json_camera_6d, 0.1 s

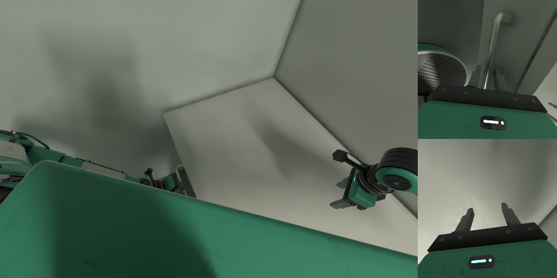R 405 175 536, 0 53 84, 59 -68 43, 66. L -114 217 779, 65 14 75, 65 -62 -44, 30. Base. Head 14 57. Camera 1481, 0 -54 -84
{"right": {"position": [0.405, 0.175, 0.536], "rotation": [-0.808, -0.497, 0.317, 0.589, -0.683, 0.431], "gripper": 0.066}, "left": {"position": [-0.114, 0.217, 0.779], "rotation": [-0.399, -0.770, 0.497, 0.646, -0.621, -0.443], "gripper": 0.030}, "base": [0.000, 0.000, 0.000], "head": [0.247, 0.998]}

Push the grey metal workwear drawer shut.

{"right": {"position": [0.406, 0.175, 0.536], "rotation": [-0.808, -0.497, 0.316, 0.589, -0.683, 0.431], "gripper": 0.066}, "left": {"position": [-0.123, 0.216, 0.771], "rotation": [-0.400, -0.770, 0.497, 0.647, -0.621, -0.442], "gripper": 0.030}, "base": [0.000, 0.000, 0.000], "head": [0.246, 0.997]}
